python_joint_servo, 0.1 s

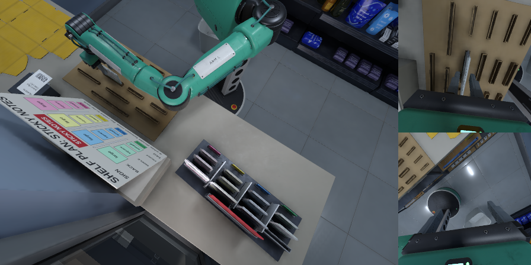R joints 153 82 -118 119 -64 115 -139, 378 -441 339, 0 1 -100, 0 -100 -1, 110. L joints 79 11 -78 80 78 -98 2, 624 -28 86, 0 0 -100, -91 -42 0, 24. Torso joints 580. Base. Camera 591 595 795, -23 -24 -94, -86 51 8
right.servo_j([2.668, 1.426, -2.058, 2.080, -1.125, 2.012, -2.424])
right.gripper.move(0.110)
left.servo_j([1.380, 0.186, -1.354, 1.395, 1.353, -1.711, 0.040])
left.gripper.move(0.024)
torso.move(0.580)
base.move(0.000, 0.000, 0.000)

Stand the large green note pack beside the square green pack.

left.servo_j([1.372, 0.185, -1.358, 1.392, 1.346, -1.704, 0.037])
